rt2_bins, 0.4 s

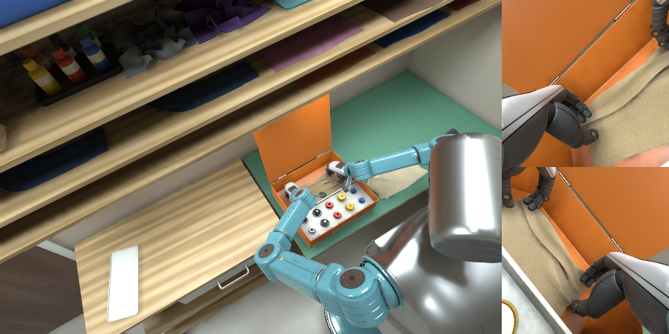R 507 -101 25, 5 -6 -100, 99 15 4, 38, tips 15 20 124, 21 73 126, 4 73 125. L 525 115 25, 4 0 -100, -100 1 -4, 24, tips 15 -28 124, 21 -67 125, 4 -66 125. Base. Camera 26 399 1178, 54 -15 -83, -48 -86 -16

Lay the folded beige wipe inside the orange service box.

0 128 128 124 128 128 128 154 128 128 128 128 128 128 128 128 128 128 128 123 128 128 128 192 128 128 128 128 128 128 128 128 128 128 128 128
